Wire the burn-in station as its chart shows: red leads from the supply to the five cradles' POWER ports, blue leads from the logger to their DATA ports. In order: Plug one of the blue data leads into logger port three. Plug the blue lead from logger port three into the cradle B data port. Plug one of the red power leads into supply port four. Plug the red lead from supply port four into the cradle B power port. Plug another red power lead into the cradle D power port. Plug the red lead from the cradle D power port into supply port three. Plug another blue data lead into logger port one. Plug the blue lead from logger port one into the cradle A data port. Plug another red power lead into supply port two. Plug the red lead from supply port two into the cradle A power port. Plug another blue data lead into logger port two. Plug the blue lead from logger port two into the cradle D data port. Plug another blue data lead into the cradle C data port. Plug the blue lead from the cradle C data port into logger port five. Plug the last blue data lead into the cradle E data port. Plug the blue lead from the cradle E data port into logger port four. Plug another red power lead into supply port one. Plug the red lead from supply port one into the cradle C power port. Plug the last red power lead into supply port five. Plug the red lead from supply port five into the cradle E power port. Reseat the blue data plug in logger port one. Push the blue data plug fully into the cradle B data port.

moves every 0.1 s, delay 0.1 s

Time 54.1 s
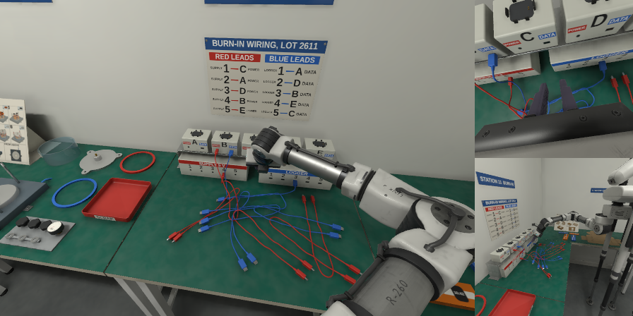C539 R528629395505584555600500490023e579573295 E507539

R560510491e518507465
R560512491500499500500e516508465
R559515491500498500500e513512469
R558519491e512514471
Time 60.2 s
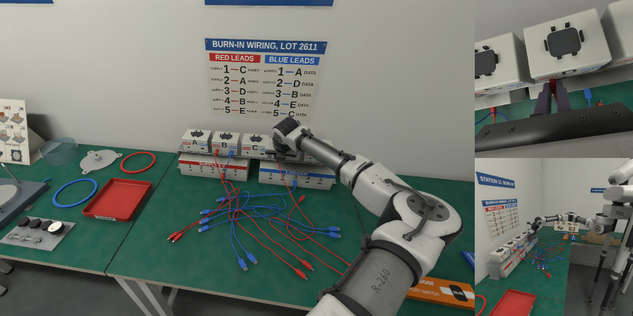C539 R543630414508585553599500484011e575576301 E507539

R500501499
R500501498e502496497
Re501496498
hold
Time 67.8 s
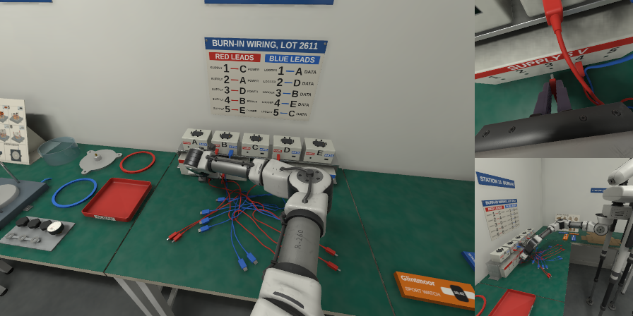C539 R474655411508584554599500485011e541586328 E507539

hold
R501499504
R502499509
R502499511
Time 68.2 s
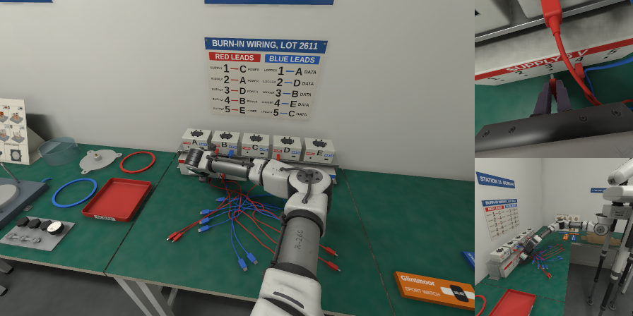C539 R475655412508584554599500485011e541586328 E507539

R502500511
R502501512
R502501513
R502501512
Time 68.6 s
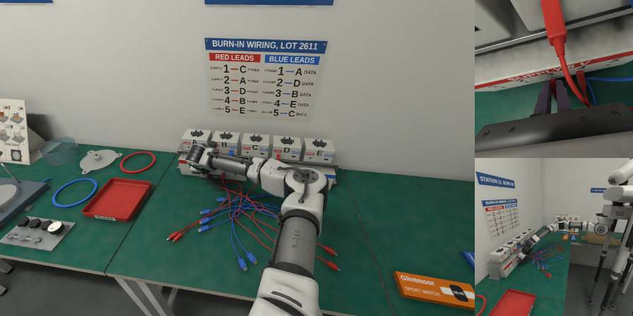C539 R475655416508585553599500485011e539587329 E507539

hold
R502501507502500500500
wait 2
R501501503
R500501499e504497498
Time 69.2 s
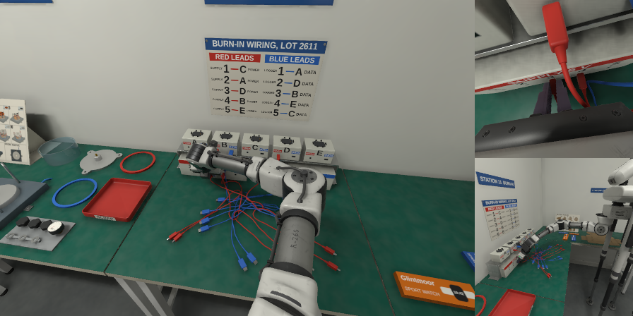C539 R475655416508585552599500485011e538587329 E507539

R500501498
hold
hold
R500500498499500500515
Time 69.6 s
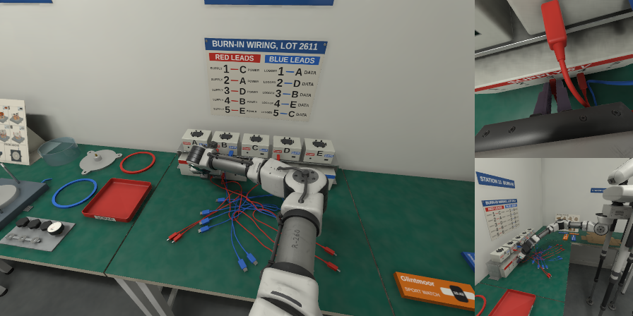C539 R475656416508584554599500485011e539587329 E507539

hold
hold
hold
hold
hold
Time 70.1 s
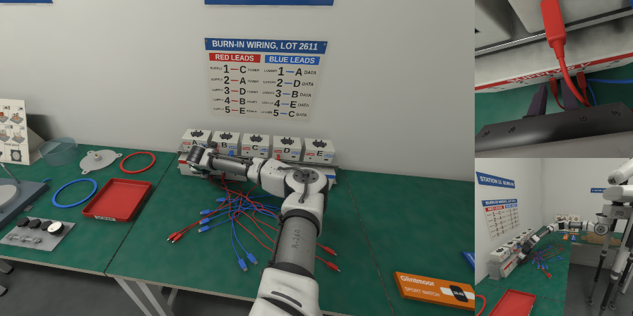C539 R475656416508584554599500485026e539587329 E507539

R500499499
R499491493
R498481485
R497470477e513481495
R497464471
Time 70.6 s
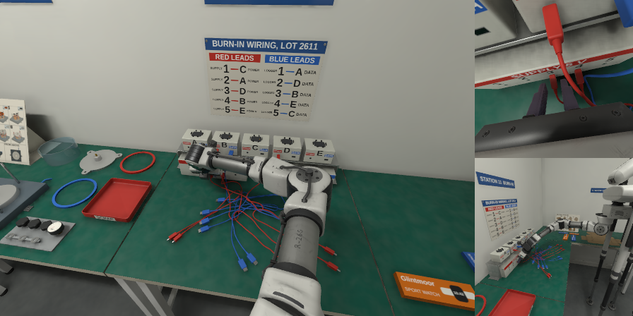C539 R475653413508584554599500485026e541585328 E507539

R497459467500496500500
R499459466500489500500e525474485
R503466469500477500500e535478477
R506474474500467500500e539486472
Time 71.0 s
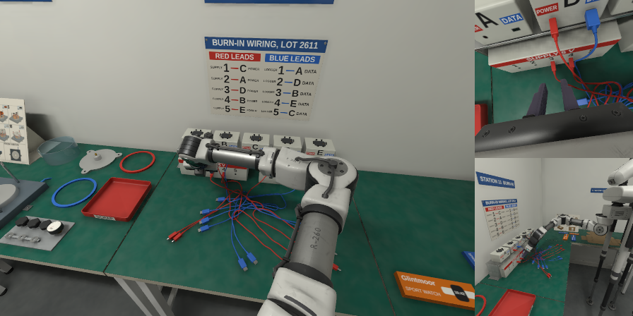C539 R474635399504584554600500492026e549574323 E507539

R508485481500462500500e539497470
R509492487500461500500e535503471
R510498490500461500500e527510476
R511499492500461500500e522515480
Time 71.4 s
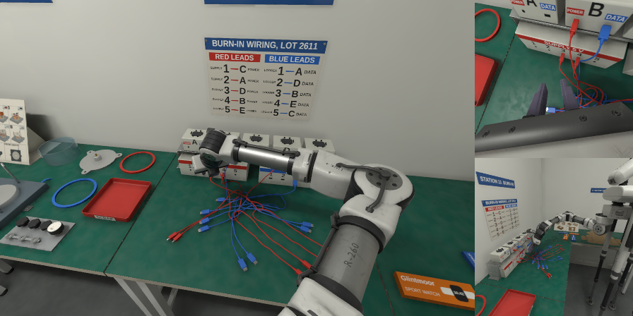C539 R477628390477584549591500542026e565572312 E507539

R511500493501461500500
R510501494501461500500
R510506493500461500500
R510511493500461500500
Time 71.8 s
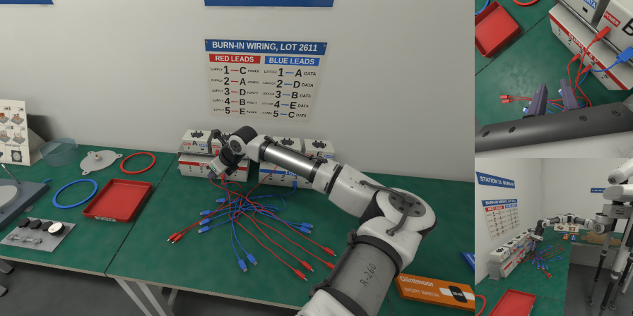C539 R481629387455584530555500584026e571581306 E507539

R510525495501462500500e489526510
R510539498501466500500e486527511
R507548501500477500500e485528510
R504549504500488500500e487525507
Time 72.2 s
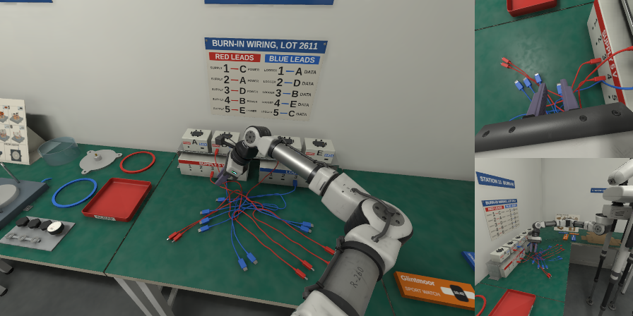C539 R485635385446584505510500600026e568591309 E507539

R501540504
R501528503
R500513502
hold
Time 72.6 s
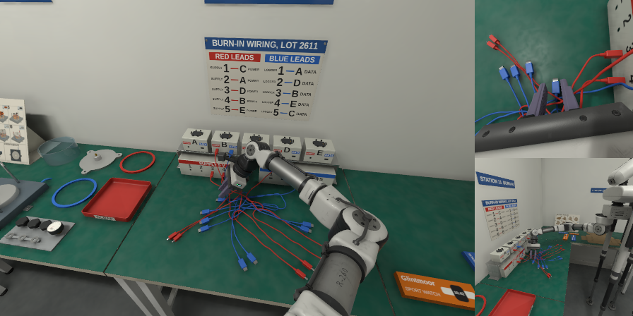C539 R486654386445584496493500600026e563600310 E507539

R500500500
hold
R499500499500499500500
R493498492500497500500
R485496483500496500500
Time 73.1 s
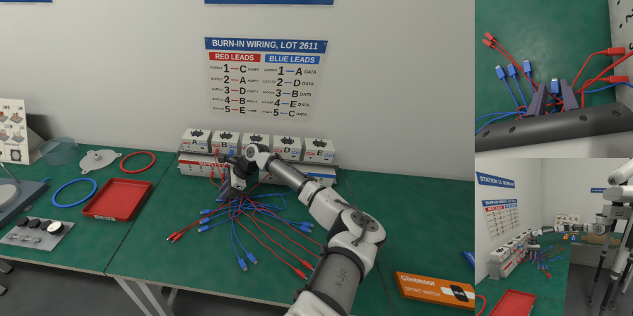C539 R486655386445584496494500600026e563601311 E507539

R477497474500494499500e502497499
R473500470500492499500e500499500
R476503474500493500500e500502499
R483504481500495501500e500503499
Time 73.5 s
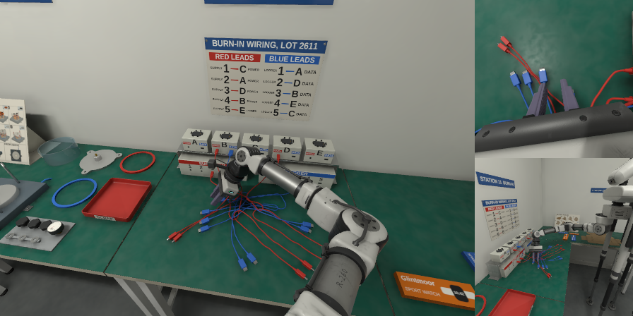C539 R479654378447584492486500599026e564600310 E507539

R492503491
R497500497500499500500
R500500500
hold
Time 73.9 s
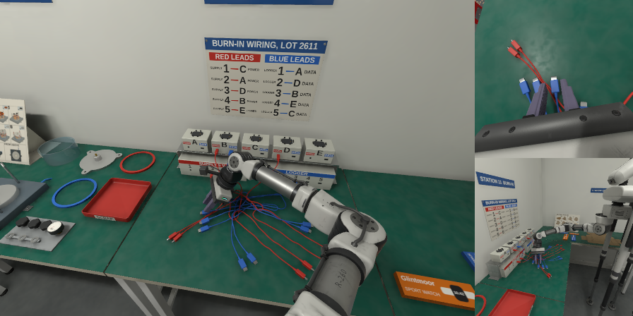C539 R473656372447584489480500598026e564601310 E507539

R500501500500500500496
R500503500501501497500
R499507500501502494500
R499510500501503492500
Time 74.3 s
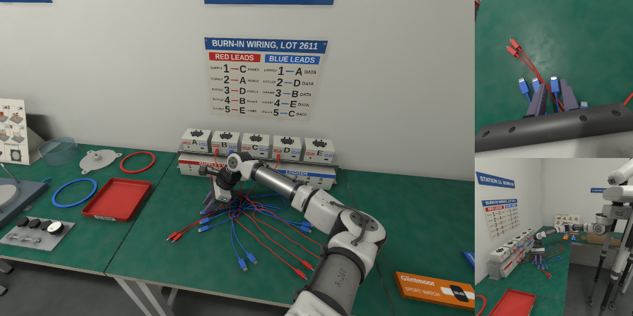C539 R473656372448585490481500598026e563601310 E507539

R499514499501503492500
R500515499501502495500
R500514500501501497500
R500510500
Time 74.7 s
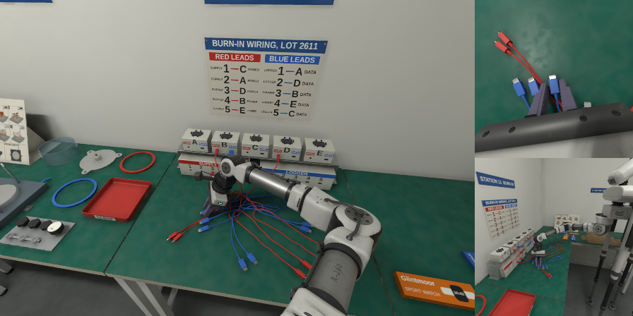C539 R473662372457590493484500599022e562599312 E507539

hold
hold
hold
R500505500500500500478
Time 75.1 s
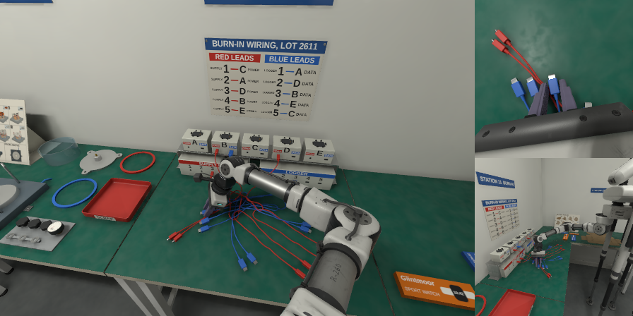C539 R473663372457590493484500599022e561600313 E507539

hold
hold
hold
hold
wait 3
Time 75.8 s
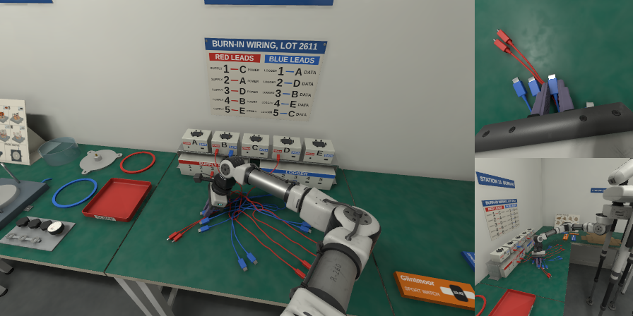C539 R473663371457590492484501599016e561600313 E507539

R499490502e502491501
R499475500e505484500
R500458497500501500500e508477498
R504449495500504501500e511474495
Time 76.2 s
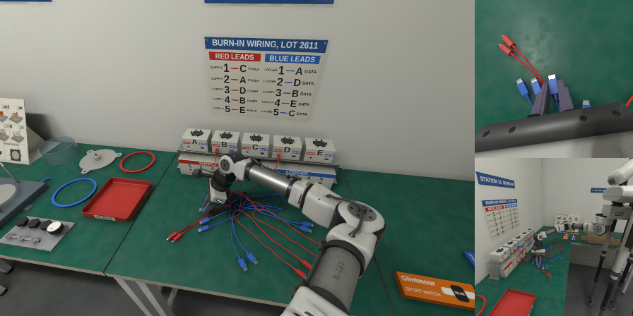C539 R473658371457590493485500599016e562596312 E507539

R516449498500514501500
R528456502499525502500
R537467506499533503500e530482468
R542478509500537503500e530483464
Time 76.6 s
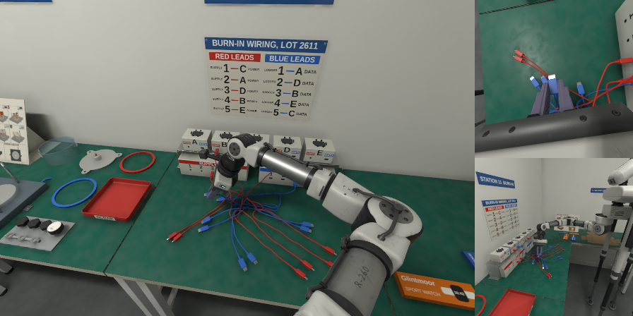C539 R481636371455589505511500599016e570586307 E507539

R544488511501538502500e527483465
R544494512501539502500
R544495512501539502500
R544495511501539502500
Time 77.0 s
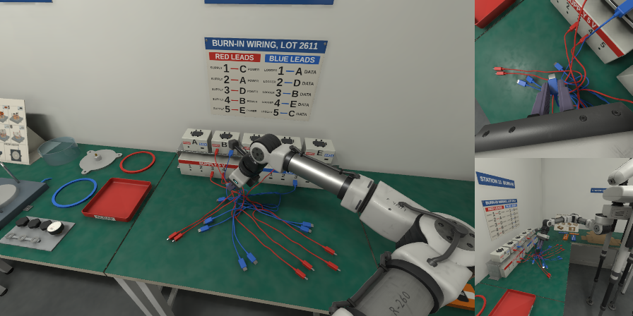C539 R499631375462588530562500578016e581579292 E507539

R544497511501539501500e510486480
R544498513502539501500e506486486
R545499516502539501500e504490491
R545502519502538501500e501496498
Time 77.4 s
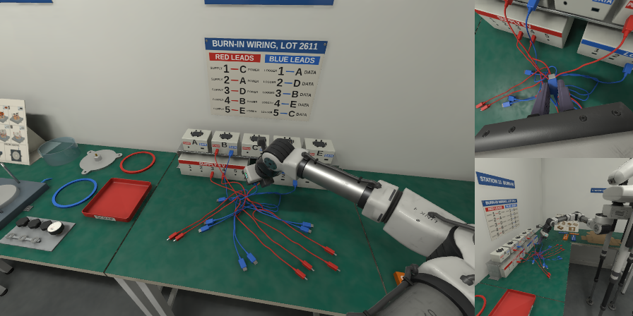C539 R518630380483586548594500533016e586574284 E507539

R542510527502535501500e495503511
R536518534502529500500e490509521
R523527537501517500500e487515526
R512534533500507500500e488520524
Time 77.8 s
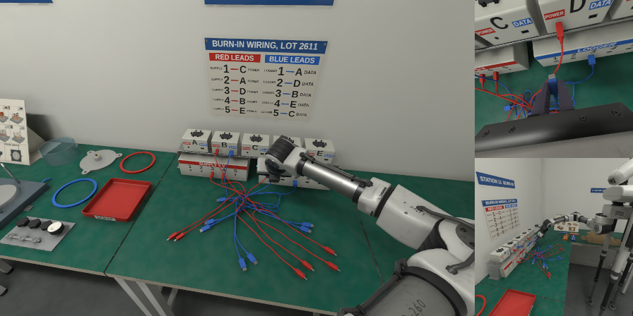C539 R534635392506584553599500487016e584575287 E507539

R504538523e490522516
R501540512e493524510
R500533505e497519503
R499525501e498515501
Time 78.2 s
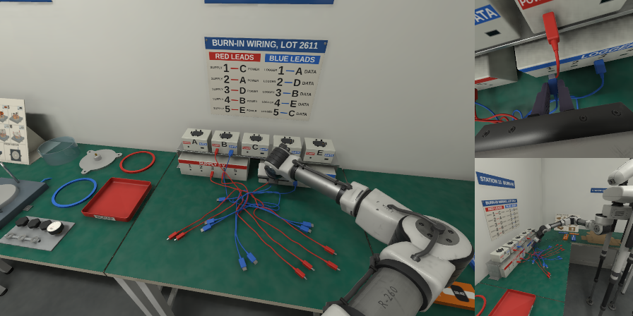C539 R537651401508584553599501485016e580584294 E507539

R499515500e498508502
hold
R500501500
hold
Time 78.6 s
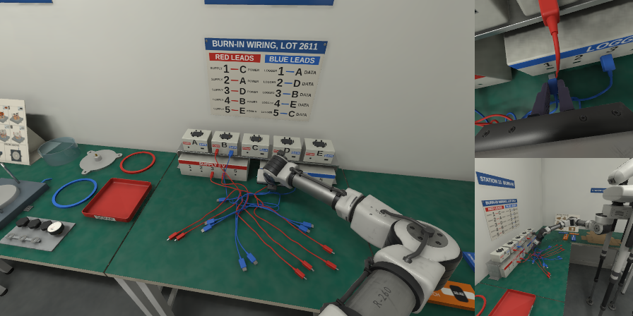C539 R536656401508584553599500485016e579588295 E507539

R500500501
R501501505502500500500
R501501509
R501501511502500501500
R502500512
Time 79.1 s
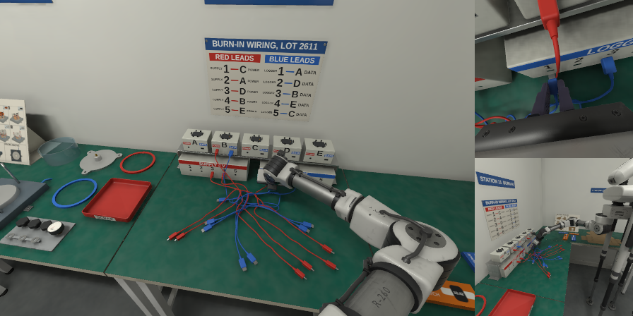C539 R536656403508584554599501485016e579589296 E507539

R502501512
R502501512
R502501511
hold
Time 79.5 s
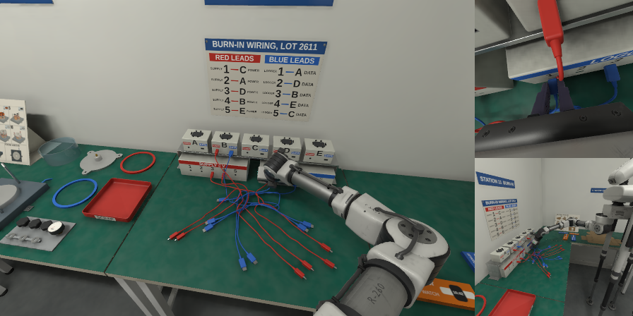C539 R537656406507584554599502485016e577590298 E507539

R502502509502500499500
hold
hold
R502502510
